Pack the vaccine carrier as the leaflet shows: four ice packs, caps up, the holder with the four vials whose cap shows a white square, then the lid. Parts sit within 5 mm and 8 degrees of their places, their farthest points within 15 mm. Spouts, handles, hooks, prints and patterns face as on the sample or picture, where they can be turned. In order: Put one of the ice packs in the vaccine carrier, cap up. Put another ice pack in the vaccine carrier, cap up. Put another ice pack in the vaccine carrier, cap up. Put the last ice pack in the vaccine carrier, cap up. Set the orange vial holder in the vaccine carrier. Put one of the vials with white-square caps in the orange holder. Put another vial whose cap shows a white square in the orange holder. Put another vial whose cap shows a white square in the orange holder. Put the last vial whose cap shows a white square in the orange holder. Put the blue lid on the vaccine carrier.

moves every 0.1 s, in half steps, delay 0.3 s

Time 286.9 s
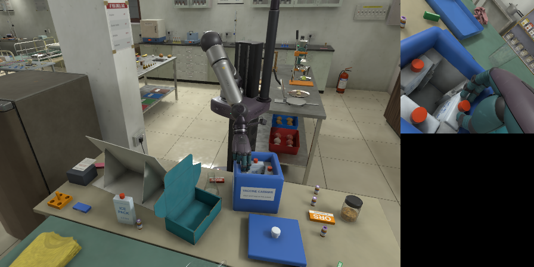C528 R542656468499600497502497400026t515528624i524569625m506569625r490541560l479539554e508541550

R499458504i500499500r500500502
R500430503t501500500l501500502
R500408503t500502500r500500502l501500502
R500394500r500499501
R500396503r500499501l500500502
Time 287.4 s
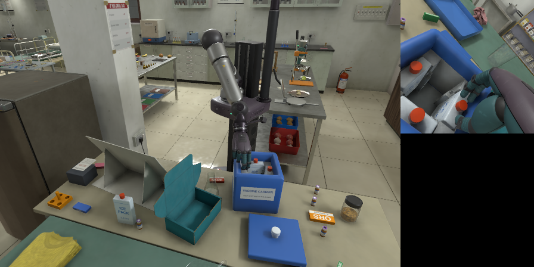C528 R542649468499600497502497400029t515524625i524568625m506568625r490541565l479539558e511538553

R500408503
R500434506
R501460504
hold
hold
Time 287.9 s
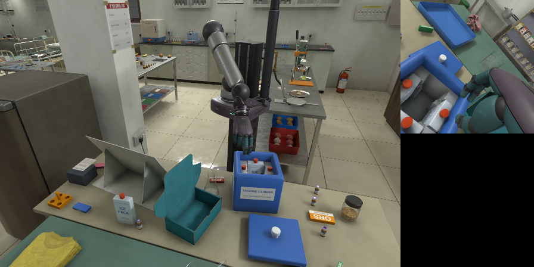C528 R542632468499600496502497400027t515526625i524568625m506568625r490540566l479539560e510531564

hold
hold
B502500500
B509498500
R499500501 B519496500
B530494500
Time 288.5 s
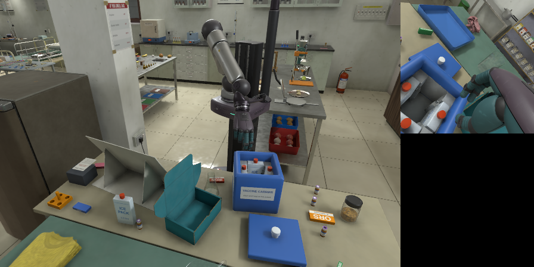C528 R542630468499600497502497400027t515526625i524568625m506568625r490540566l479539560e510531565

B539492500
B547490500
B554489500
B560488500
B564487501
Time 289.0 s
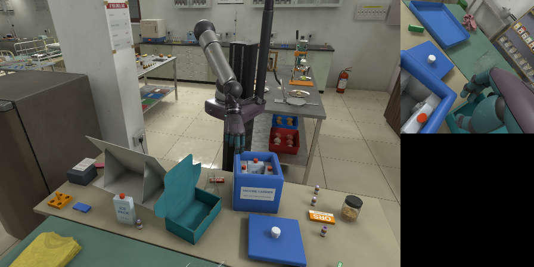C528 R526630456499600497502497400027t515526625i524568625m506568625r490540566l479539560e496531555

B566487501
B567486500
B567486500
B565487500
B562488500
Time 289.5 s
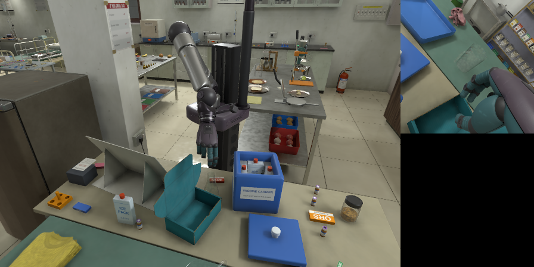C528 R500630437499600497502497400027t515526625i524568625m506568625r490540566l479539560e468531535

B557489500
B550490501
B542491500
B534493500
B524495500
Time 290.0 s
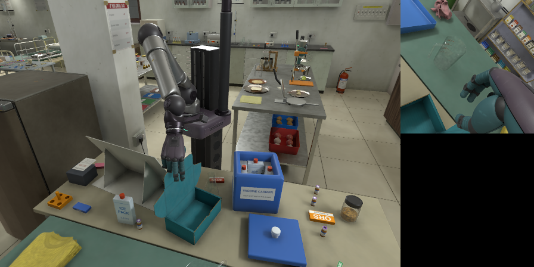C528 R473630418499600497503497400027t515526625i524568625m506568625r490540566l479539560e441531515

B514497500
hold
hold
hold
hold
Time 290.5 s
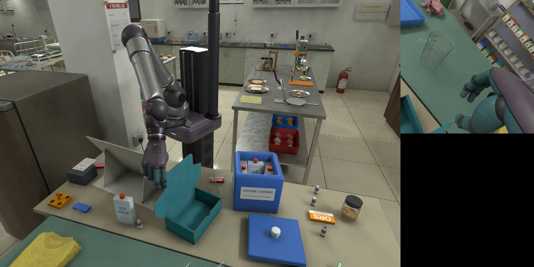C528 R464630411499600497503497400027t515526625i524568625m506568625r490540566l479539560e432530509

hold
hold
hold
R489500508500490500500t500499500i500502500m500501500
R475502514500478500500
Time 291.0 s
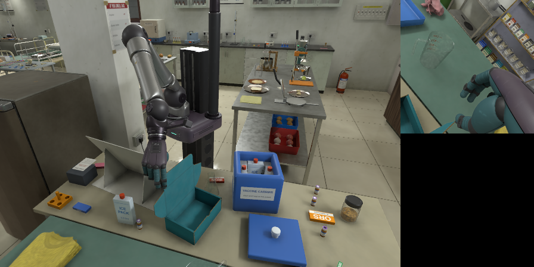C528 R464630411499600497503497400027t515526625i524568625m506568625r490540566l479539560e432531509

R460508520501464499500
R452514523500456500500
R448520524500452500500
R448522524500450500500
R446522526500450500500
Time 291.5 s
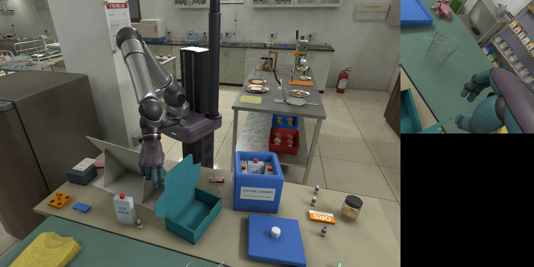C528 R458632414500600497522498402030t515525625i524570625m506569625r490540566l479539560e420536511

R446524526500450500500
R446526526501450499500e388634527
R445526524501448499500
R446528526501448499500
R446530526500448500500
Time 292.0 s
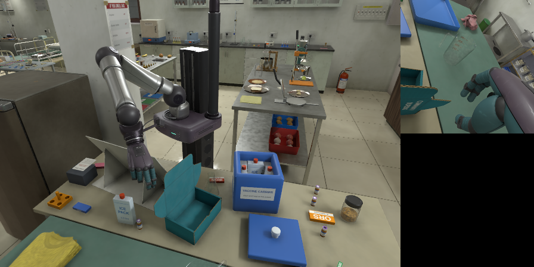C528 R449637418500600498551498414030t515525625i524570625m506569625r490540566l479539560e395557517

R449530526500450500500
R448532524500450500500
R448532524500450500500
R446532526501450501500
R446532526501450501500
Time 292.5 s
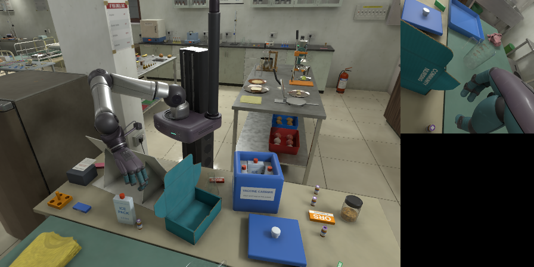C528 R437644424501600499580498440030t515525625i524570625m506569625r490540566l479539560e383580520

R448534524501450501500e493558490
R449536526501448501500e496556487
R451538524501450501500
R455536523501456501500
R462534518500464500500
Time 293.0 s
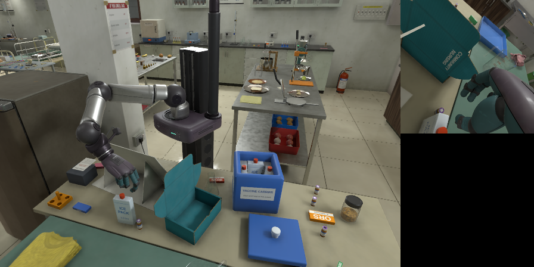C528 R427650428501600500595499468030t515525625i524570625m506569625r490540566l479539560e380593520

R476522513499476501500
hold
R497504503
hold
hold
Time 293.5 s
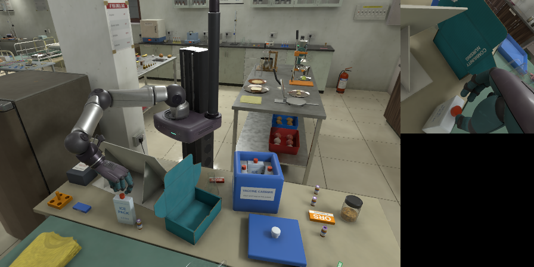C528 R420656431501600500600499491030t515525625i524570625m506569625r490540566l479539560e380598517

hold
R499508501500502500500
R499518501
R497528500
R499530501501502501500t500506500i500495500m500495500
R499524501
